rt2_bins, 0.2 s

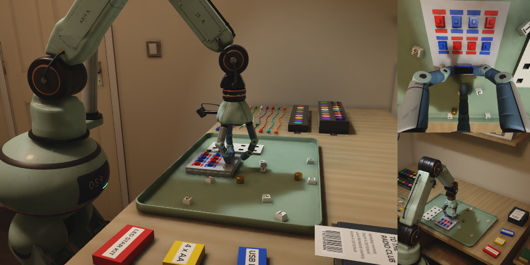R 450 72 46, 0 0 -100, 48 88 0, 38, tips 0 -28 146, 24 15 147, -21 12 145. Base. Camera 644 -768 352, -32 91 -27, 95 32 -4

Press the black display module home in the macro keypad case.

0 128 128 127 128 128 128 214 128 128 128 128 128 128 128 128 128 128 128 128
